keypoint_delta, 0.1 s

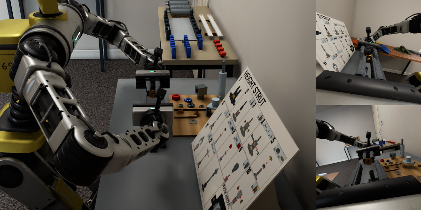R -16 505 1007, -2 0 100, 100 0 2, 37. L -17 504 1052, 2 0 -100, -100 0 -2, 15. Base. Camera 669, 0 46 89, 100 0 0

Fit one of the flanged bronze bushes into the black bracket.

R500500502 L500500500515500500485500500
